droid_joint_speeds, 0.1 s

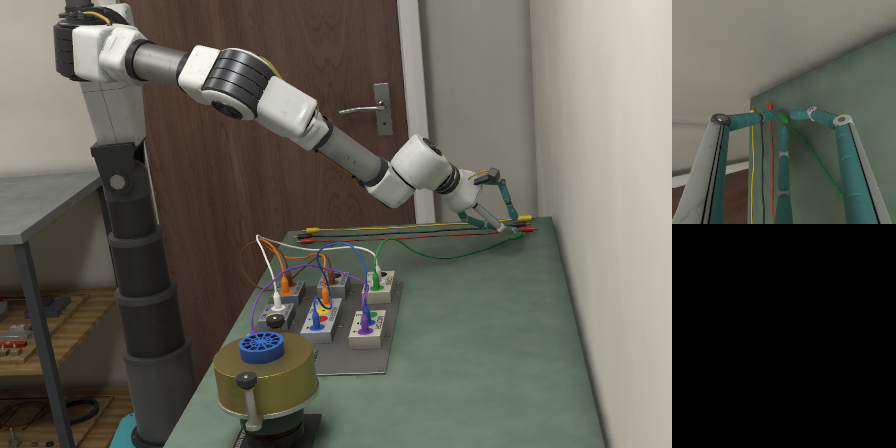R joints 82 39 -128 70 33 5 -118, 809 -197 46, 62 45 -64, -52 -38 -77, 21, tips 0 -17 199, 15 8 199, -15 8 199. Torso joints 461. Base. Camera 516 -1955 664, -3 95 -31, 99 0 -11

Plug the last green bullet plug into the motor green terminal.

[-0.15, -0.17, 0.12, -0.16, 0.01, -0.05, -0.01, 0.88, 0.000, 0.000, 0.000, 0.000, 0.000, 0.000, 0.000, 0.000, 0.000, 0.000, 0.000, 0.000, 0.00]
